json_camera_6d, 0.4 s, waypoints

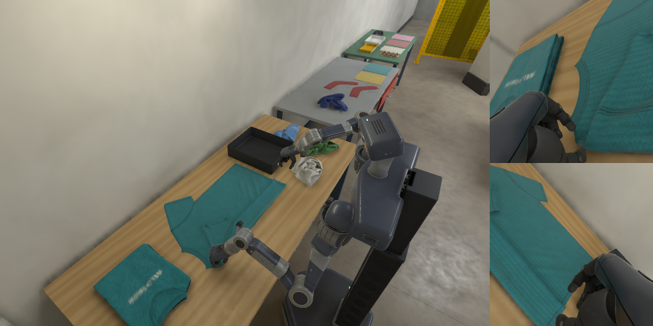R 224 17 1480, 0 76 65, -94 -21 26, 20, tips 15 22 124, 15 71 125, 6 43 75, -10 40 66, -21 39 60. L -116 446 1243, 0 77 64, 100 6 -8, 16, tips 15 -25 124, 15 -68 126, 6 -43 74, -10 -40 66, -21 -39 59. Base. Camera 1987, 0 -77 -64
{"right": {"position": [0.224, 0.017, 1.480], "rotation": [-0.336, 0.608, -0.719, -0.942, -0.215, 0.259], "gripper": 0.020, "thumb": [0.015, 0.022, 0.124], "index": [0.015, 0.071, 0.125], "middle": [0.006, 0.043, 0.075], "ring": [-0.010, 0.040, 0.066], "little": [-0.021, 0.039, 0.060]}, "left": {"position": [-0.116, 0.446, 1.243], "rotation": [0.099, -0.637, 0.765, 0.995, 0.063, -0.077], "gripper": 0.016, "thumb": [0.015, -0.025, 0.124], "index": [0.015, -0.068, 0.126], "middle": [0.006, -0.043, 0.074], "ring": [-0.010, -0.040, 0.066], "little": [-0.021, -0.039, 0.059]}, "base": [0.000, 0.000, 0.000]}

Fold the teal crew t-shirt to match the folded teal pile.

{"right": {"position": [0.224, 0.017, 1.480], "rotation": [-0.336, 0.609, -0.718, -0.942, -0.215, 0.259], "gripper": 0.020, "thumb": [0.015, 0.022, 0.124], "index": [0.014, 0.070, 0.125], "middle": [0.006, 0.043, 0.075], "ring": [-0.010, 0.040, 0.066], "little": [-0.021, 0.039, 0.059]}, "left": {"position": [-0.118, 0.429, 1.225], "rotation": [0.167, -0.629, 0.760, 0.986, 0.104, -0.131], "gripper": 0.018, "thumb": [0.015, -0.023, 0.124], "index": [0.014, -0.070, 0.126], "middle": [0.006, -0.043, 0.074], "ring": [-0.010, -0.040, 0.066], "little": [-0.021, -0.039, 0.059]}, "base": [0.000, 0.000, 0.000]}
